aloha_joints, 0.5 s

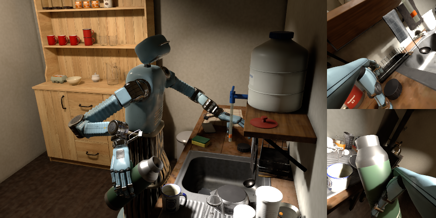R joints -48 38 56 132 39 -72 59, 180 -595 111, 14 14 -98, 36 -93 -9, 89, tips 16 34 129, 25 140 128, 6 140 128, -11 138 123, -27 149 107. L joints 43 44 -51 116 6 -62 61, 570 33 79, 22 -6 -97, -93 29 -22, 106, tips 16 -28 126, 25 -150 127, 6 -150 127, -11 -151 122, -28 -153 105. Torso joints 387. Camera 615 -1447 795, -30 89 -35, 95 30 -3
[0.743, 0.763, -0.895, 2.031, 0.109, -1.077, 1.058, 0.98, 0.016, -0.028, 0.126, 0.025, -0.150, 0.127, 0.006, -0.150, 0.127, -0.011, -0.151, 0.122, -0.028, -0.153, 0.105, -0.842, 0.655, 0.972, 2.301, 0.675, -1.264, 1.037, 0.83, 0.016, 0.034, 0.129, 0.025, 0.140, 0.128, 0.006, 0.140, 0.128, -0.011, 0.138, 0.123, -0.027, 0.149, 0.107, 0.387]

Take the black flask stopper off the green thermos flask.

[0.892, 0.670, -0.944, 1.752, 0.392, -1.074, 0.931, 0.88, 0.016, -0.032, 0.129, 0.025, -0.145, 0.127, 0.006, -0.146, 0.127, -0.011, -0.147, 0.122, -0.028, -0.149, 0.106, -0.882, 0.562, 1.056, 2.313, 0.817, -1.091, 0.946, 0.68, 0.017, 0.047, 0.131, 0.024, 0.125, 0.129, 0.006, 0.130, 0.128, -0.011, 0.135, 0.123, -0.027, 0.150, 0.107, 0.388]
